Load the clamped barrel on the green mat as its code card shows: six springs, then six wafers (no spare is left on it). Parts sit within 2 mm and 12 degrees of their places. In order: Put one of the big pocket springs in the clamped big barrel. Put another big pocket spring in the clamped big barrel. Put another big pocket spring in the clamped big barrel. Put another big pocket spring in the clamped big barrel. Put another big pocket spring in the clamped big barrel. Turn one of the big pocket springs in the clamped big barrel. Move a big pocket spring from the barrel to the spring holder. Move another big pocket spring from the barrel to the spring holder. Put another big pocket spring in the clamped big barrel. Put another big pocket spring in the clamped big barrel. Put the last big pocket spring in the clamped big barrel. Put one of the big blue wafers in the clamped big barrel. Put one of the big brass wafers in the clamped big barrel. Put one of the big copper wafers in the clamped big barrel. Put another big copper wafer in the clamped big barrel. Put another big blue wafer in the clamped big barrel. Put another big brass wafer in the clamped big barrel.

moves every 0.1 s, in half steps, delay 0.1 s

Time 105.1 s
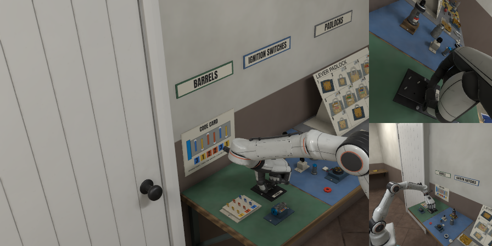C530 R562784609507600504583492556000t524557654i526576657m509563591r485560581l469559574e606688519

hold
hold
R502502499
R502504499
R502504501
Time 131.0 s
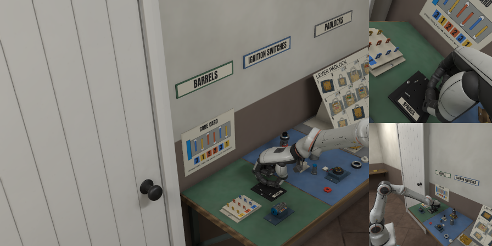C530 R558784618485598510418482554000t524558654i527576657m509561604r486557593l470556584e632678514

Rm500500495r500500496l501501496
Rm500500496r500501496l501501497
R502498501t501502499m500501497
R504496501r500501498l500500499
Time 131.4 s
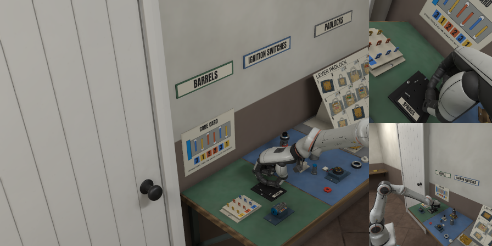C530 R558784618485598510418482554000t524558655i526576657m509562599r486557588l470557579e632678514

R504494501l500500499
R502494501
R501492498
R501486498
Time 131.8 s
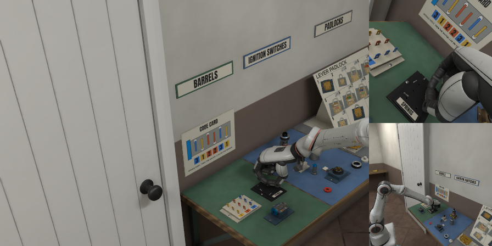C530 R558783618485598510418482554000t524558654i526575657m509563597r486558586l470557578e632678514

R502476501i500497499
R504468501m500500499r499501499
R502464501
R502470501
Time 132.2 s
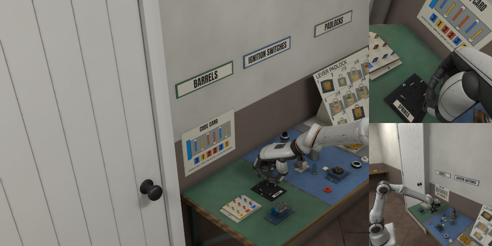C530 R559779619485598510418482554000t524558654i526575657m509562597r486558586l470557578e633678512

hold
hold
hold
Ri500498499
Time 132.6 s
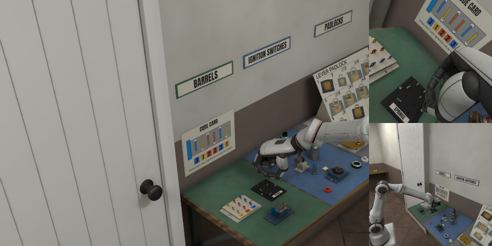C530 R559776619485598510418482554000t524557654i526575657m509563596r486559586l469557578e634677511

R502502499t500501499i500499499m500500501r500500501
R504512501t500497499i500504499m500500503r500500503l500500502
R505518504t500493500i499508500l500500504
R505520504t500493500i499508500m500500503r500500503
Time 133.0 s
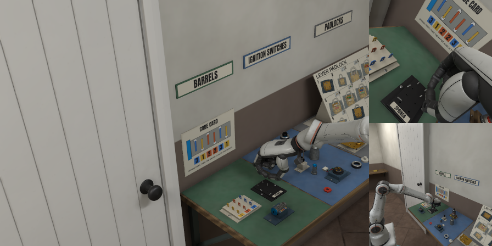C530 R559777619485598510418482554000t524556654i526577656m509562598r486558588l469557579e633677511

R504516501t500495501m500500503r500500503
R502514501m500500503r500500503l500500502
R500508500i500501500m499500503r500500503
Rm499500503r500499502
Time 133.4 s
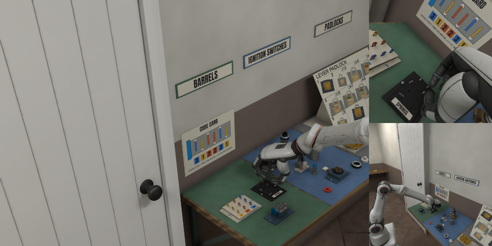C530 R559781620485598510418482554002t524549655i525584657m509562602r486558591l469557583e633678514

Rr500499502l501499501
Rm500500502
Rl501499501
R501500496
R499504496m500500501
R498506493
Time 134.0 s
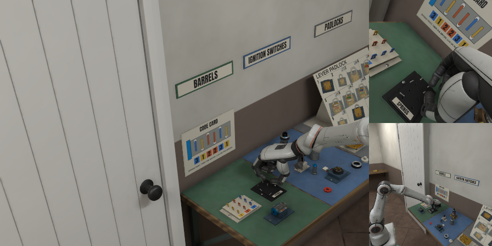C530 R559782620485598510418482554003t524549655i526585657m509562605r486557594l470556584e633678514

R498506493501502498500
R498506493
R500506494
R499506496
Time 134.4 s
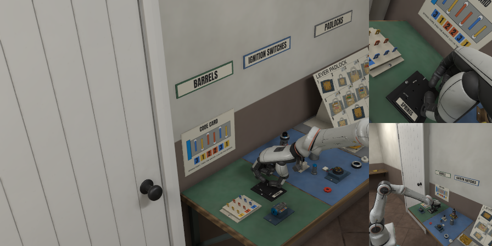C530 R558784618486598510418483555003t524549655i526585657m509562605r486557594l470556584e632678513

hold
R501498498
Rt500503500i500498500
Rt500505500i500496500
R502498499i500496500
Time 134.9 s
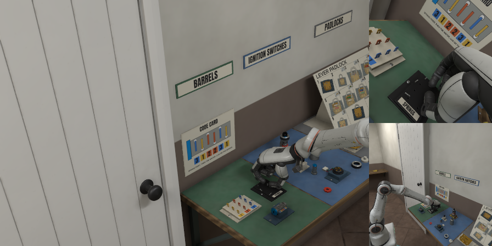C530 R558784618486598510418483554001t524551655i526584657m509562605r486557594l470556584e632678513

Rt500504500i500495500
Rt500503500i501495500
Rt500503500i501495500
Rt500504500i501495500
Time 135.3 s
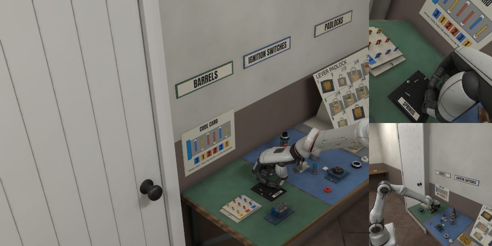C530 R558784618486598510418483554000t524556655i526578657m509562605r486557594l470556584e632678513

Rt500500499i500499499
Rt500502498i500497498m500500497r500500497l501500498
Rt500503498m500499495r500500496l501500496
Rm500500495r500500496
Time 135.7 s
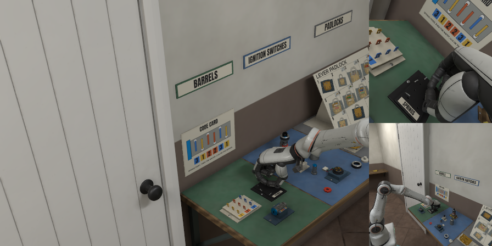C530 R558784618486598510418483554000t524557654i527576656m509562604r486557592l470556583e632678513

Rm500500495r500500496l500501497
R502496501r500501497l500501497
Ri500497499m500500497r500501497
R502494501r500501498
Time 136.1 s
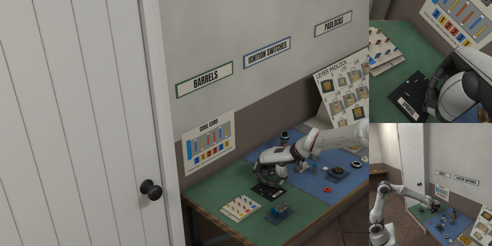C530 R558784618486598510418482554000t524558654i526576657m509562598r486558587l470557578e632678513

R502494499
R502492499
R502490499
R502480501
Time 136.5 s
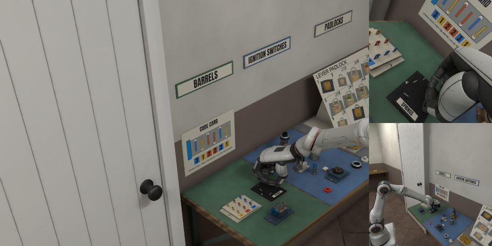C530 R558783618486598510418482554000t524558654i526575657m509562597r486558586l470557578e632678513

R502470501r500501499
R502466501
R502468501m500500499
R502480499l501500499
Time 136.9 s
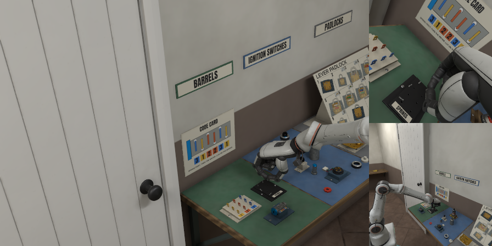C530 R559776619486598510418482554000t524558654i526575657m509562597r486559586l470557578e633677511

hold
hold
hold
R503482497
R505462491499498502500
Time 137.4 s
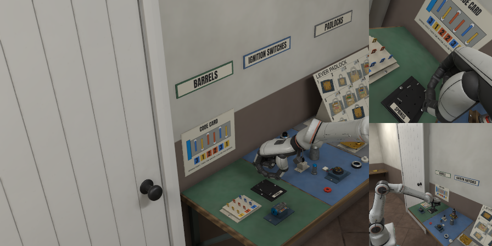C530 R559776619486598510418483554000t524558654i526575657m509562596r486559585l470557577e634677510

R507440483497500503500
R507428475494502505500
R505414468489502507500
R505406464487502509500
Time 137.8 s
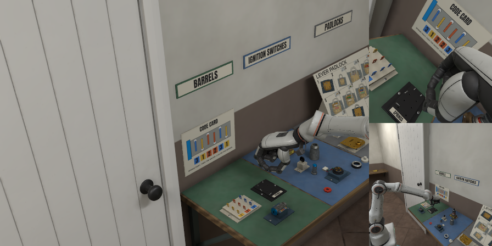C530 R560764615483598508419482555000t524558654i526575657m509562596r486559585l470557577e636675504

R504404459484502510500
R501404456480502511500
R500404458480502513500
R502406459480502513500
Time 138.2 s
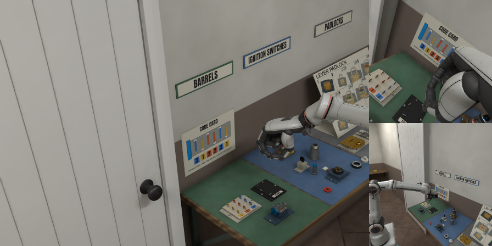C530 R559741605475597497422482559000t524558654i526575657m509562596r486559585l470557577e640673494

R502404457480504513500
R501404456480504513500
R501402456481502513500
R501404456482502511500
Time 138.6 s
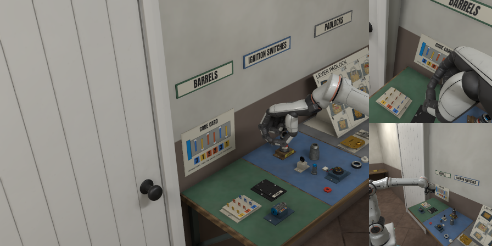C530 R559723596466593486425482564000t524558654i526575657m509562596r486559585l470557577e642673490

R501404456480502513500
R501406456480502513500
R502406459480502513500
R501404456480502513500
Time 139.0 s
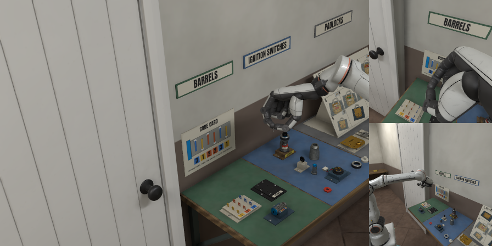C530 R559702586457587475428484567000t524558654i526575657m509562596r486559585l470557577e643673486

R501406456480502513500
R501406456481502513500
R502406457481502513500
R502406457481502513500
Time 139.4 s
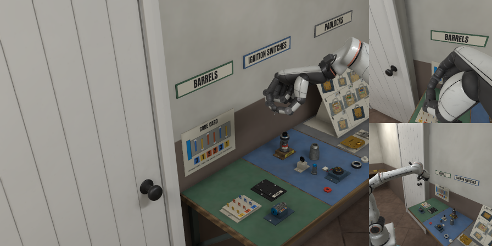C530 R558681575449578464431487571000t524558654i526575657m509562596r486559585l470557577e644673484

R501406456481502513500
R501406456481502513500
R501408456481504513500
R501406456481504513500
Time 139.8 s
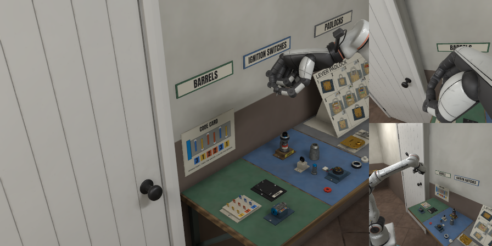C530 R558660565441568456434490574000t524558654i526575657m509562596r486559585l470557577e644673484

R501406456481502513500
R501408456481502513500
R501408456481502515500
R501408454481502515500
